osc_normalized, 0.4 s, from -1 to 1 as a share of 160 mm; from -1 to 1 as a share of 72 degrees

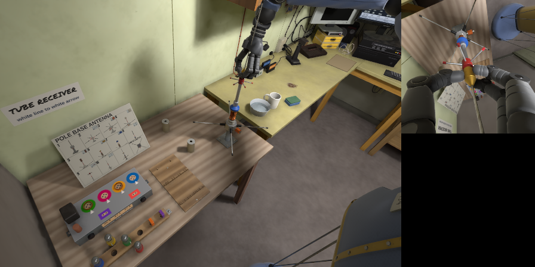R 737 -458 1284, 4 30 -95, -82 56 15, 9, tips 0 -18 159, 15 17 160, -15 10 160. Base. Camera 421 382 1837, 35 -57 -74, -82 -57 6

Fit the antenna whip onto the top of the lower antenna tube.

[0.000, -0.002, -0.042, 0.000, 0.000, 0.000, 1.00, 0.000, 0.000, 0.000, 0.000, 0.000, 0.000, 0.000, 0.000, 0.000, 0.000, 0.000, 0.000]
